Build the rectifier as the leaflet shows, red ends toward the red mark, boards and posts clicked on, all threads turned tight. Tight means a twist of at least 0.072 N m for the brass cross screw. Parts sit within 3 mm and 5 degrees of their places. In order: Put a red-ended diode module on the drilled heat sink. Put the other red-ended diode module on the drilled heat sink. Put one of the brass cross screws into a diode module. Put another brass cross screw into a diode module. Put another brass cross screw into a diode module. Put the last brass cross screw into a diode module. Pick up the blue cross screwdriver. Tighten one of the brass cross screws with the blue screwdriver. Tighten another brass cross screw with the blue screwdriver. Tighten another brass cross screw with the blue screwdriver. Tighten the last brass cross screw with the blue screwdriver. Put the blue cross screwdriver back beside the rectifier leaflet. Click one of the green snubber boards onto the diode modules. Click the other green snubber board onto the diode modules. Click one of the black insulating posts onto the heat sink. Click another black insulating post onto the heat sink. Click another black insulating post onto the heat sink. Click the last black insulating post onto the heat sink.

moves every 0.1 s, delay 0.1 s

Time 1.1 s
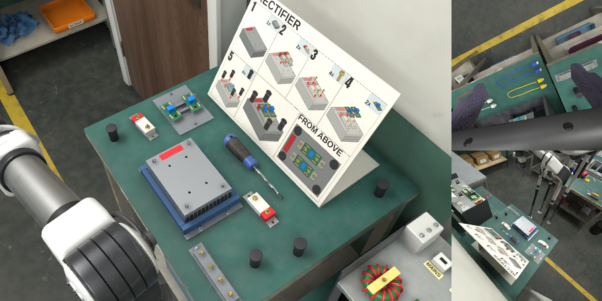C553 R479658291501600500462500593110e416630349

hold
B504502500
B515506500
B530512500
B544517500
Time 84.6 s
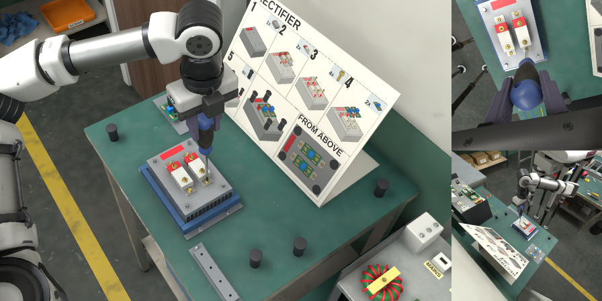C553 R495669386500600500594500533033e410640379

R502501501500562500500e501499500
R501500500500563500500e500499500
R501500500500563499500e501502501
R501500500499562499500e499499499
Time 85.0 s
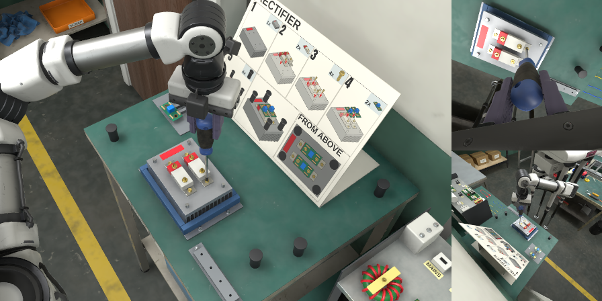C553 R496669386499600500591501459033e411639379

R502500500499562499500e500500500
R502500500499563499500e500499500
R501500499499563499500e499500500
R501500499499563499500e499503501
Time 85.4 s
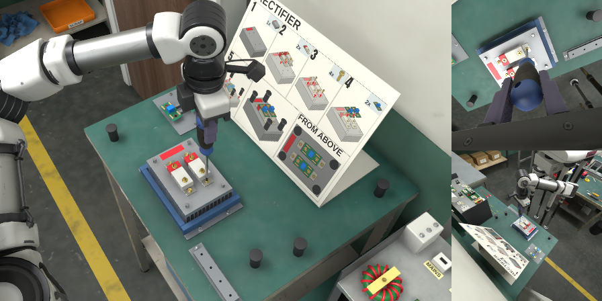C553 R496669386499600500527501404033e411639379

R501500499499562499500e499503501
R501500499499562499500e500505502
R501500499499562499500e498500499
R501500498499563499500e499502500
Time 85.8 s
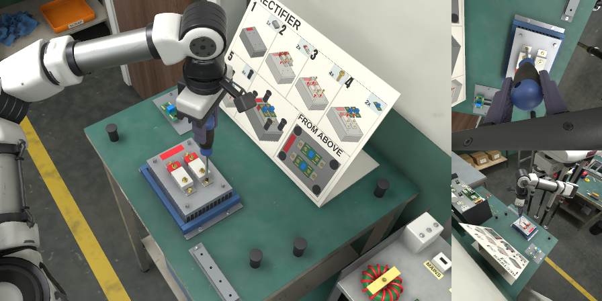C553 R496669386499600501436500423033e411639380

R500500499499563499500e497500499
R500500499498563499500e498501500
R500500499498562499500e498501500
R500500499498563500500e498500500
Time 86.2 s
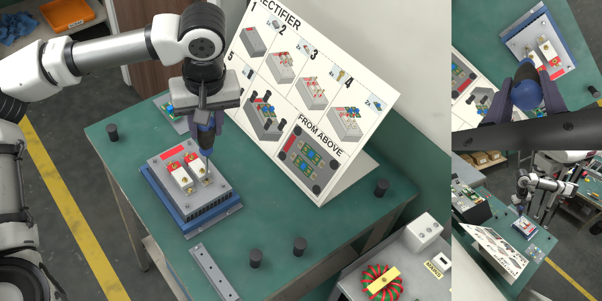C553 R496669386499600501401499489033e411639379

R500500499499563500500e499503501
R499500499498563500500e498501500
R499500500498558500500e500505502
R499497500498538500500
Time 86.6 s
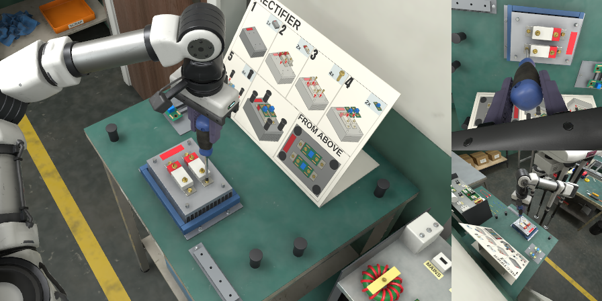C553 R495669386499600501427499569033e411640379

R500494500499512500500
R500494499500479500500
R501497499500454500500
R500499500501440500500e497487493
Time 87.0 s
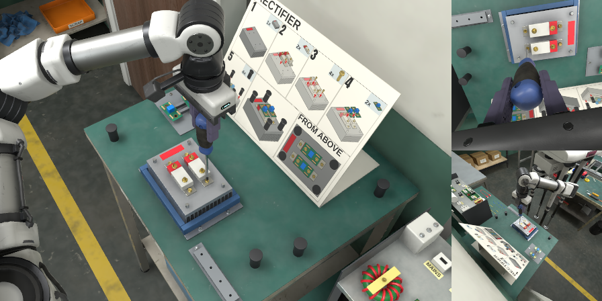C553 R495667386499600501429499571033e411639379

R500500500500438500500e498495497
R501500501501438499500e500498499
R501500501501438500500e500498499
R501500500501437500500e501499500
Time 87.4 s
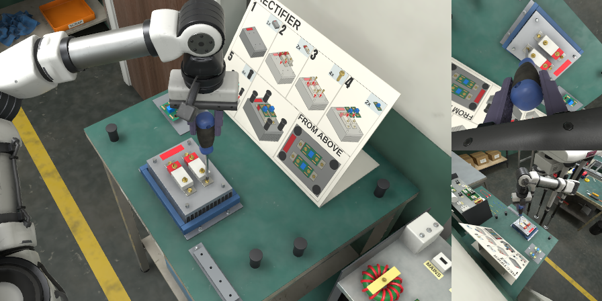C553 R496667386500600501400500493033e410636378

R501500500500437500500e501500500
R501499501500438499500e500500500
R500500501501438500500e500502501
R500499501501437500500e500502501
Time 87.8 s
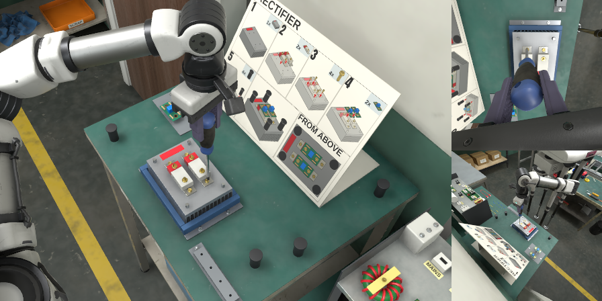C553 R496667386500600500450500413033e410635378

R500500501501437500500e500502501
R500500501501438500500e500501500
R499500501500438500500e499500500
R499500501500437500500e499499499
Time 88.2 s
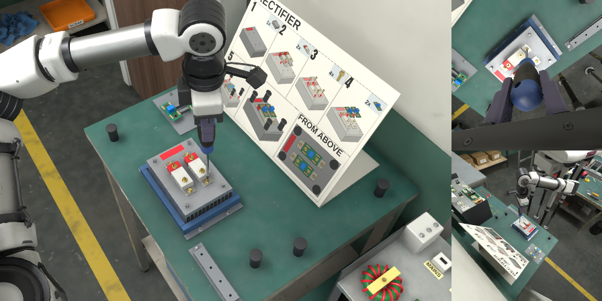C553 R496668386499600501524501403033e410636378

R499499501501437500500e498499499
R499500500501438500500e499500500
R499499500501438500500e499500500
R499500500501437500500e499500500
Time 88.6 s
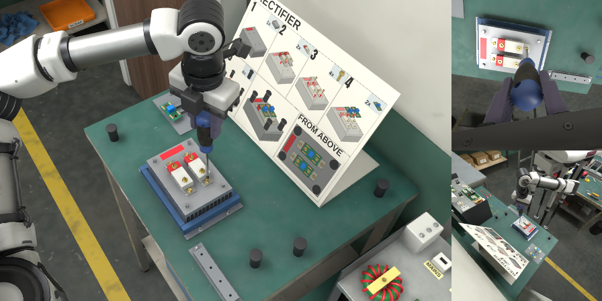C553 R495667387500600500594500465033e410636378

R499500500501437500500e499499499
R500500499501438500500e499500500
R500500499500442500500e499500500
R500503499500462500500
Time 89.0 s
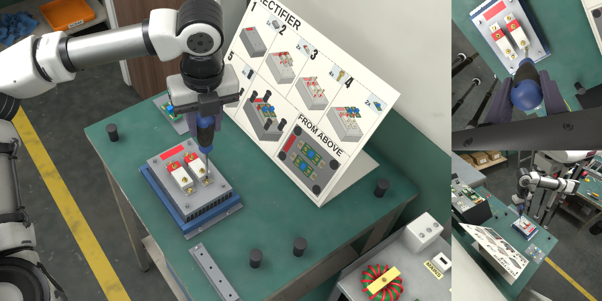C553 R495668386500600501592500539033e409635377

R499506500500483500500
hold
R500502500
hold
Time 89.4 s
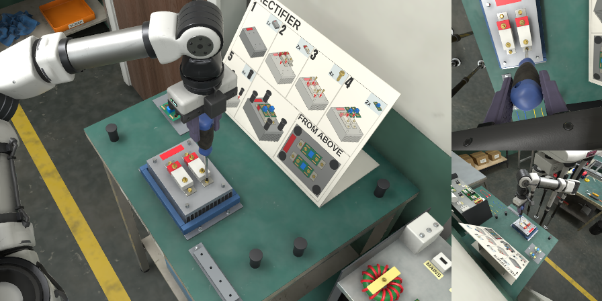C553 R495669386500600501580500560033e409635377

hold
R500500500500524500500
R501500501499548500500
R501501501499562500500e504513506
R501500501499563500500e501502501
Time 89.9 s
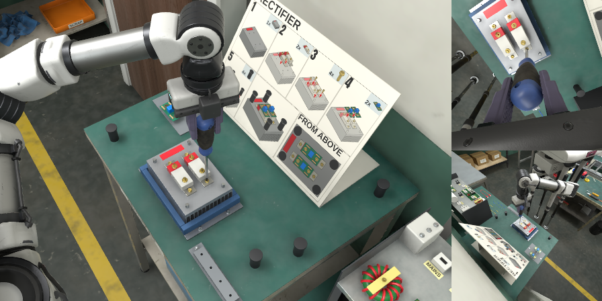C553 R495669387499600500599501512033e411640380

R501500500500563499500e499501500
R501500500500562499500e499498499
R501500500500562499500e500501500
R501500500499562499500e499499499
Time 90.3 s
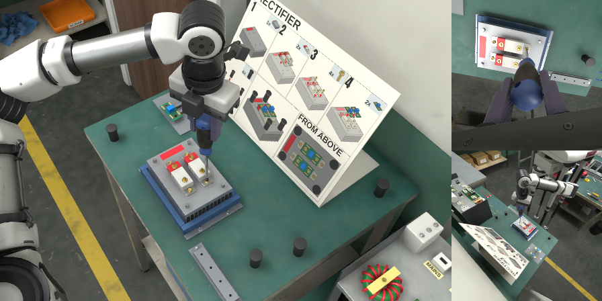C553 R495669386499600500573501432033e411639379

R502500500499563499500e500500500
R502500499499563499500e500500500
R501500499500562499500e500504502
R501500499499562499500e499505502
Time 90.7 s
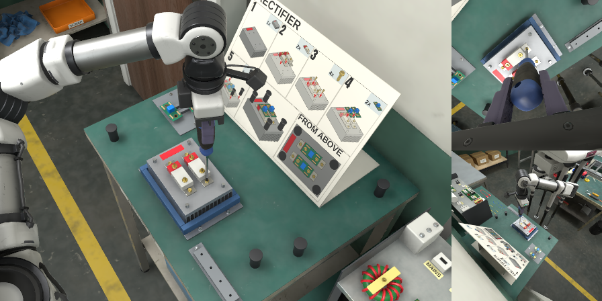C553 R496669386499600501506501400033e411639379

R501500499499563499500e498500500
R501500499499563499500e499501500
R500500498499562499500e498500499
R500500499499562499500e499502500
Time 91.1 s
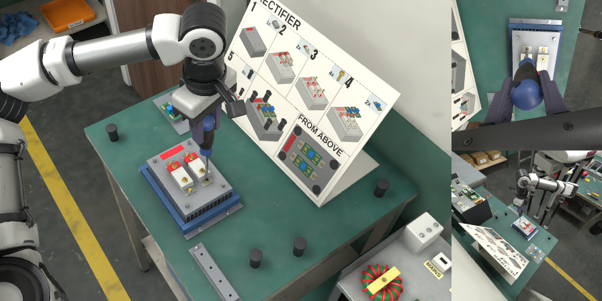C553 R496669386499600501421500439033e411639380

R500500499498563499500e498501500
R500500499498563499500e498500500
R500500499498563500500e499502501
R500500499499562500500e498500499
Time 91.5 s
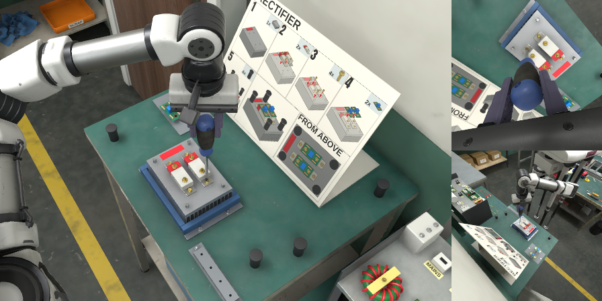C553 R495669386499600501401499511033e410639379

R499500500498562500500e500506502
R499500500498558500500e498500499
R499497500499539500500e498496498
R500494499499512500500
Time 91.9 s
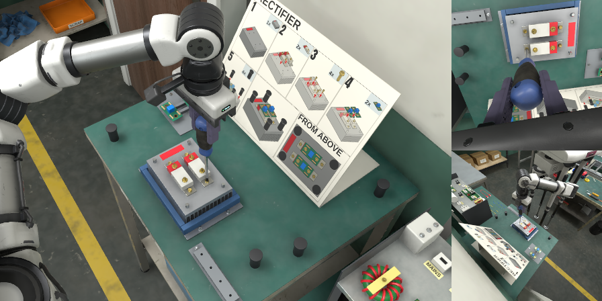C553 R495669386500600501443499582033e410639379

R500494499500479500500
R501498500500454500500e498490495
R500500500501440500500e499494497
R501500500500438499500e500499500
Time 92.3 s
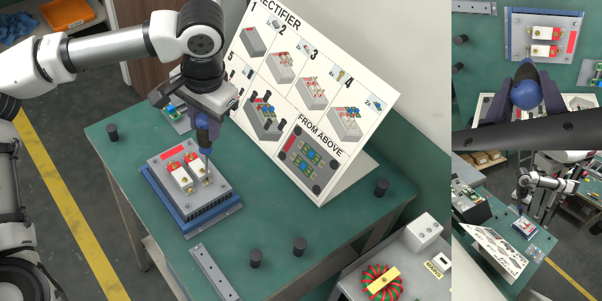C553 R495668386500600501411499545033e410636377

R501499500500438500500e500499500
R501499501500438500500e501499500
R501500501501437500500e501500500
R501500501501437500500e501502501
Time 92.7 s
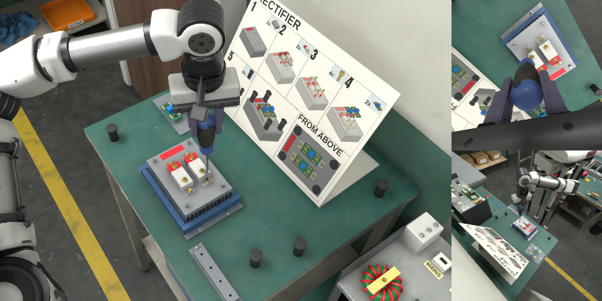C553 R496668386500600500408500461033e410635377

R500500500501438500500e501502501
R500500501501438500500e500501500
R500500501501438500500e500500500
R500499501500437500500e500500500
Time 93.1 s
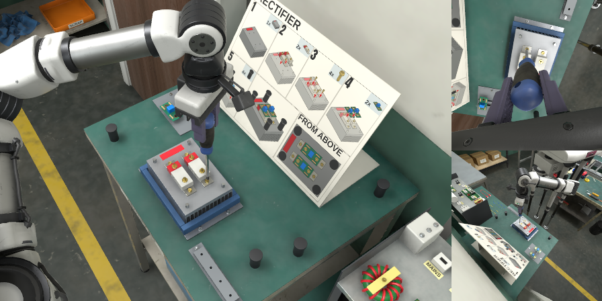C553 R496668386500600501460501408033e410636378

R500499501500437499500e499500500
R500500501501437500500e499499499
R499500501501438500500e499499499
R499500500501438500500e499499499
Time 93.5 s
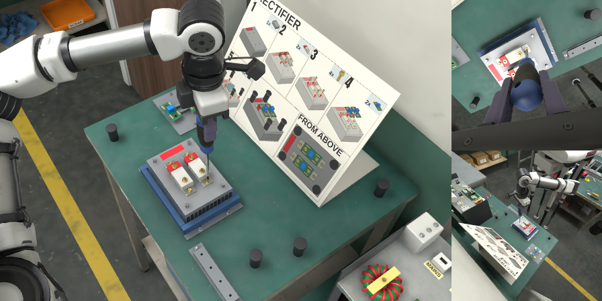C553 R496668387500600500554501416033e410635377

R499499500501437500500e499500500
R499499500501437500500e500500500
R499500500500438500500e499500500
R499500500500438500500e499501500
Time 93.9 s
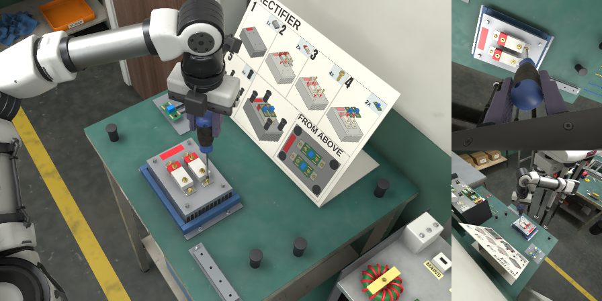C553 R495668387500600501597500476033e410635377

R499500499500437500500e500501501
R500500499501441500500e499500500
R500503500501462500500
R500506500500484500500
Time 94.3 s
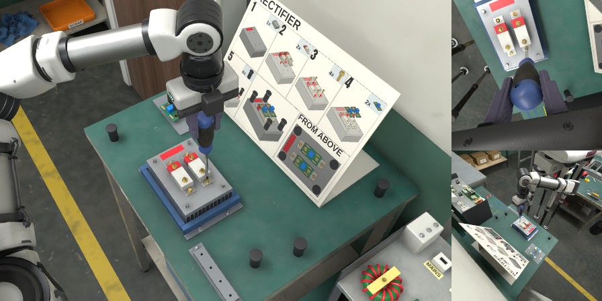C553 R495668386500600501582500558033e409635377

R499505500
hold
hold
hold
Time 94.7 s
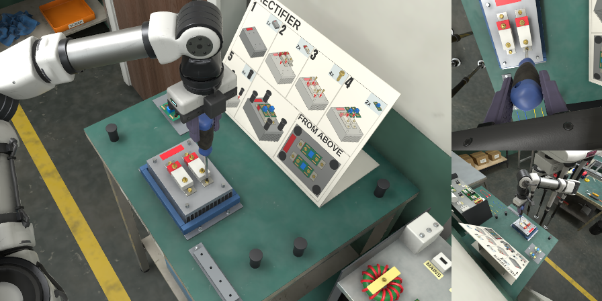C553 R495669386500600500580500560033e409636377

R501501500500524500500
R501501500500548500500
R501501501500562500500e504512506
R501501501499563500500e501500500
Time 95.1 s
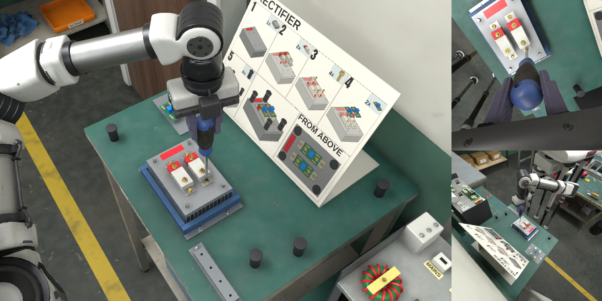C553 R495669386500600501597500523033e410639379

R501501501499563500500e500500500
R501501500500562500500e500498499
R502501500499562499500e501505502
R502501500499563499500e500501500
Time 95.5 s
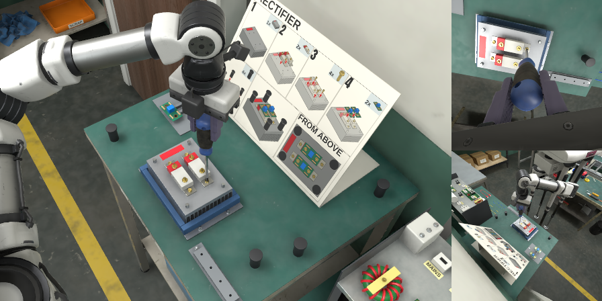C553 R495669386499600500580501440033e411639379

R502501500499563499500e501504502
R501501499499562499500e499500500
R501501499499562499500e499501500
R501501499499563499500e499501500
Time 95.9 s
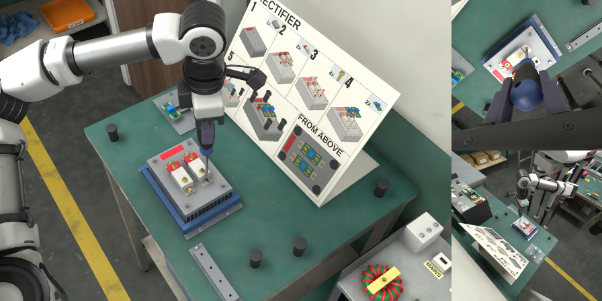C553 R496669386499600501506501400033e411640380

R501501499499563499500e498501500
R501501498499563499500e499503501
R501501498499562499500e498499499
R501501499499563499500e499501500
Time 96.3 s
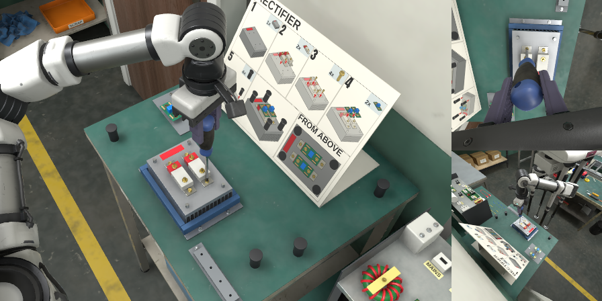C553 R496669386499600501428500431033e411639379

R500501499498563499500e498501500
R500501499498563499500e498502500
R500501499498562500500e498504501
R499501499498562500500e498501500
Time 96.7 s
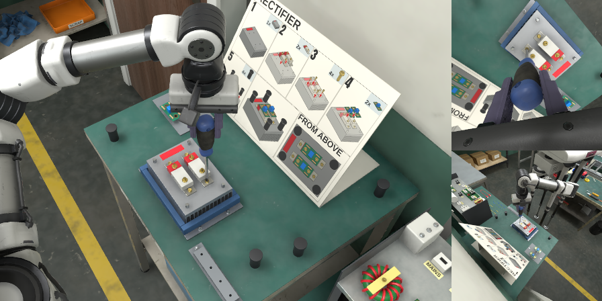C553 R496669386499600501401499511033e410639379

R499501500498562500500e499507503
R499500500498559500500e500507503
R500498500498539500500e500500500
R500495500499512500500e498489495
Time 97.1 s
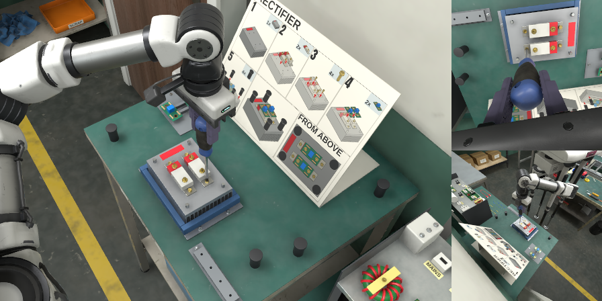C553 R495669386500600501441499580033e410641380

R500494499500479500500
R500496499500453500500e498488494
R501499500500440500500e499495497
R501500500501438499500e500499499
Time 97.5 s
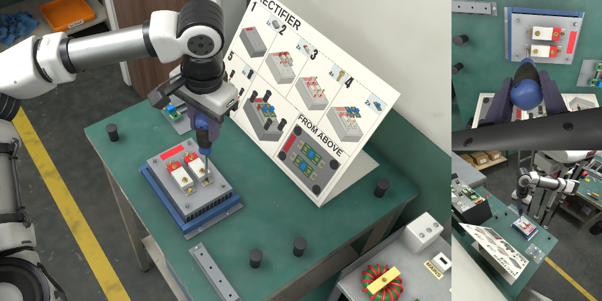C553 R495668386500600500411499545033e410636377

R501500500501438500500e501500501
R501499500501438500500e501502502
R501500501500438500500e501501501
R501500501500437500500e500500500
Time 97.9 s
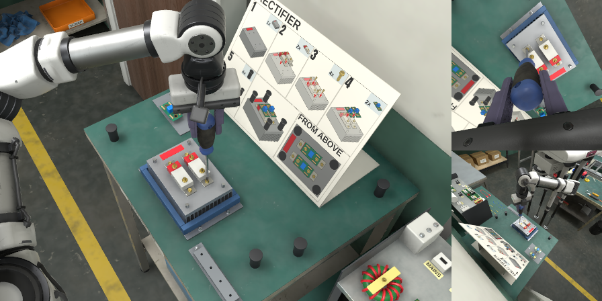C553 R496668386500600500408500461033e410636378

R500500501501437500500e500499499
R500499501501437500500e500500500
R500500501501438500500e500500500
R500499501501438499500e500500500
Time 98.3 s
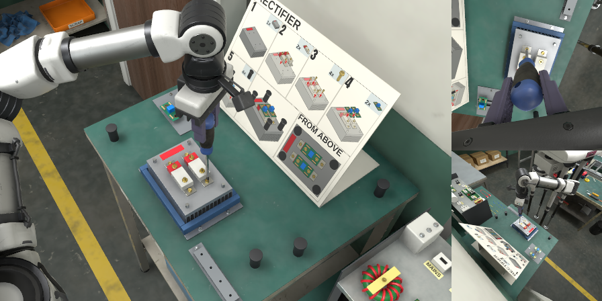C553 R496668386500600500460500408033e410636378

R500500501501438500500e499500500
R499500501500437500500e499499499
R499500501500437500500e499499499
R499500500501437500500e499503501
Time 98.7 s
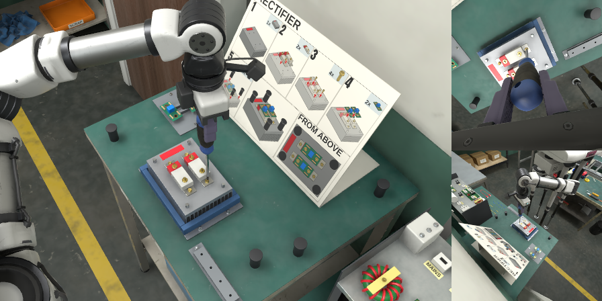C553 R496668387500600500544500410033e410635378

R499499500501438500500e500502501
R499500500501438500500e500501501
R499500500501437500500e499499499
R499500500501437500500e499499499
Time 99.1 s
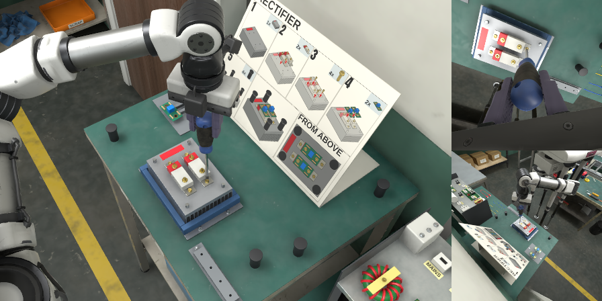C553 R495668387500600501597500476033e410636378

R499500500500438500500e499501500
R500500499500442500500e499498499
R500503499500461500500
R500506499
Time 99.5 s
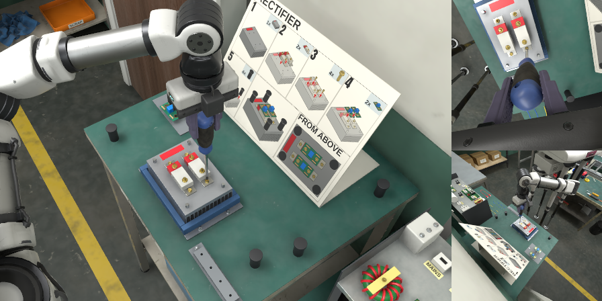C553 R495668386500600500584500555033e409636377

hold
R500502500500500500500
hold
hold
R500501501500524500500
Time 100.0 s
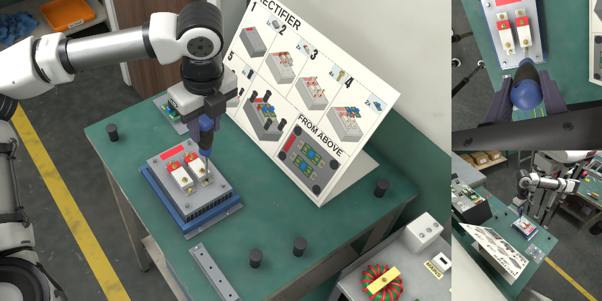C553 R495669386500600500580500560033e409635377

R501501501500548500500
R501501501499562500500e504513507
R501501501499563500500e502506503
R501501500499563499500e500502501
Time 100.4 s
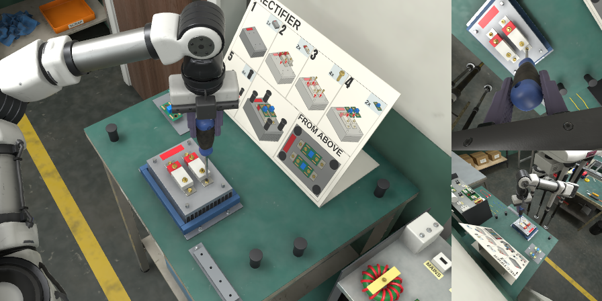C553 R495669387499600500600501501033e410639379

R501501500500563499500e500500500
R502501500500563500500e501502501
R502501500499562500500e500499499
R502501500499562499500e500502501
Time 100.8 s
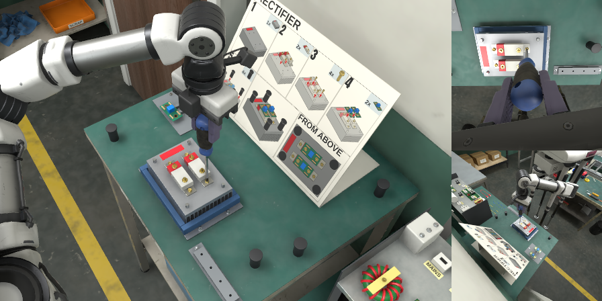C553 R496669386499600501565501424033e411640380

R501501499499562499500e498499499
R501501499499563499500e498501500
R501501499499563499500e499502500
R501501499499563499500e499505502
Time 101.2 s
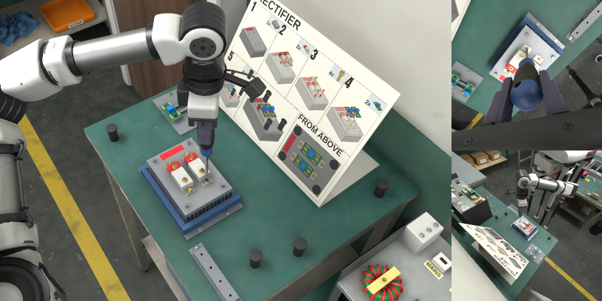C553 R496669386499600501484501401033e411639379

R501501498499563499500e499503501
R501501499499562499500e498500500
R500501499498562499500e499503501
R500501499498562499500e498501500
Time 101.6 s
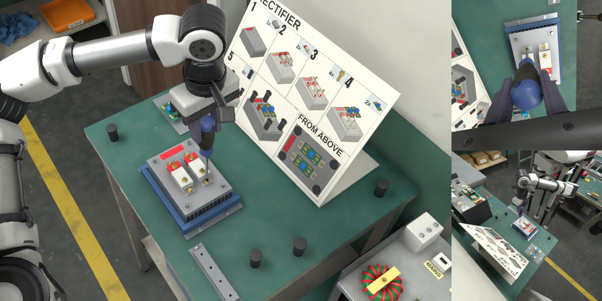C553 R496669386499600501415500448033e411639379

R500501499498563500500e498502500
R500501499498563500500e498501500
R499501499498563500500e498502500
R499501499498563500500e498504501
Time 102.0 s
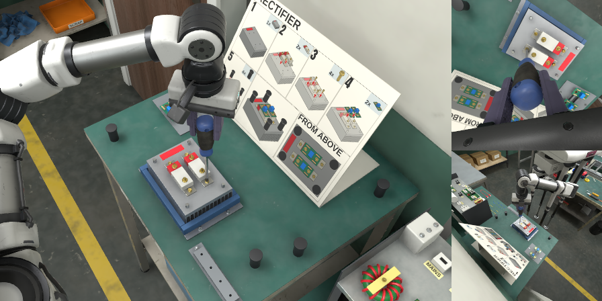C553 R496670386499600501405499532033e411640379

R499501499498558500500
R500498500498538500500
R500495500499512500500
R500495499499479500500e497488495
